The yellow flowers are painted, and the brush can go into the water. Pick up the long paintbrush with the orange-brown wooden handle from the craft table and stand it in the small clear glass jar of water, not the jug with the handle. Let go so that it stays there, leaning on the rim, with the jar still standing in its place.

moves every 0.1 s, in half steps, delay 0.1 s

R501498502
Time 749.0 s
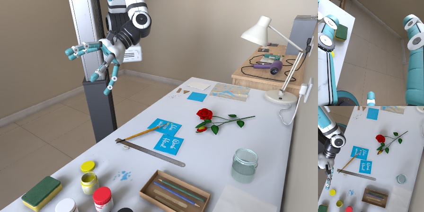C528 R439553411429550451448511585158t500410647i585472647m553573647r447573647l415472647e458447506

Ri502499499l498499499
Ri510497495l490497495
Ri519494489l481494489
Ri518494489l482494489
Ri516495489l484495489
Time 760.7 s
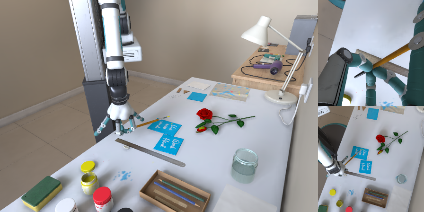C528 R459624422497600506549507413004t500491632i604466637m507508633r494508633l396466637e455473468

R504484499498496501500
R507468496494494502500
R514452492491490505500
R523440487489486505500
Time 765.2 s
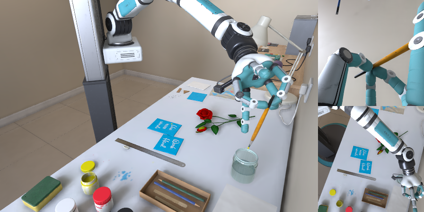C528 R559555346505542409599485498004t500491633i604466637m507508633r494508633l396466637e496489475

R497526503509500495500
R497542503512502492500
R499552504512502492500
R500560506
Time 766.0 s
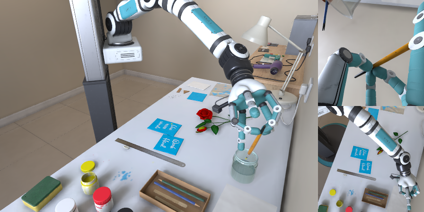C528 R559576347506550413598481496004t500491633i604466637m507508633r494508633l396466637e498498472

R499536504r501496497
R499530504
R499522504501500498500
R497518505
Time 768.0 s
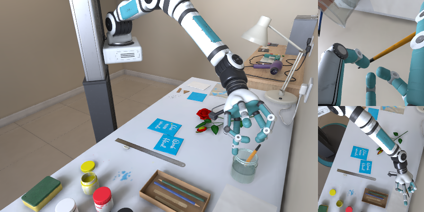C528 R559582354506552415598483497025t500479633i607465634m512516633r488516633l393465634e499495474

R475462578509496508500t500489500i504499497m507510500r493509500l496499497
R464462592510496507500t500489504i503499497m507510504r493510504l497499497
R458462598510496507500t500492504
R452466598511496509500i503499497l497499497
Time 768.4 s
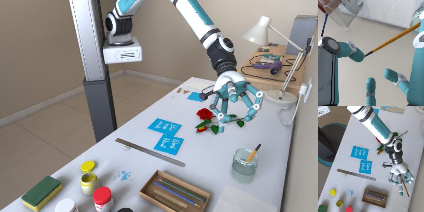C528 R554575370507557418599487499050t500467635i610464632m519527635r481526635l390464632e495481481

R447470597511496509500
R446474593509496508500
R451478581509498508500
R457484567506498507500
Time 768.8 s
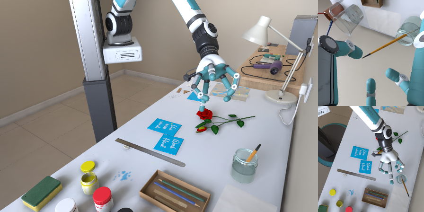C528 R543570390506562422600493502056t500464637i611464631m521529637r479529637l389464631e487464493

R465488550506498505500
R475492535
R487496519
hold
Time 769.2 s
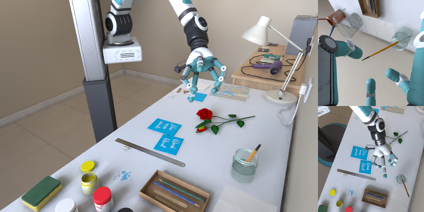C528 R537568400505565424600496503056t500464637i611464630m521529637r479529637l389464631e482457500

hold
hold
hold
hold
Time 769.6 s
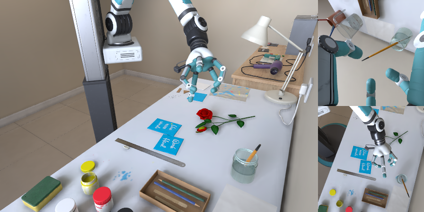C528 R536568400505565424600496503056t500464637i611464631m521529637r479529637l389464631e482456500

hold
hold
hold
hold
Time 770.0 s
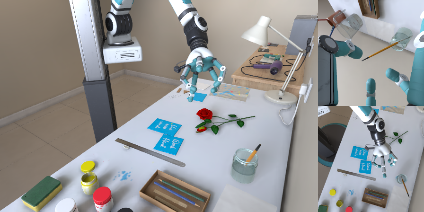C528 R536568400505565424600496503056t500464637i611464631m521529637r479529637l389464631e482457500

hold
hold
hold
hold
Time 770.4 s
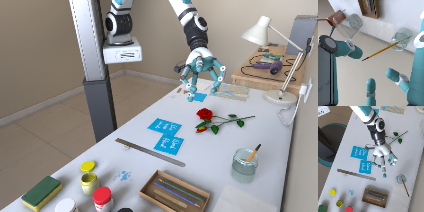C528 R536568400505565424600496503056t500464637i611464631m521529637r479529637l389464631e482457500

hold
hold
hold
hold
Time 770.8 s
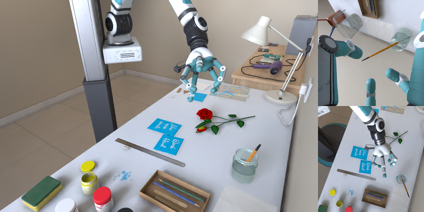C528 R536568400505565424600496503056t500464637i611464631m521529637r479529637l389464631e482457500

done
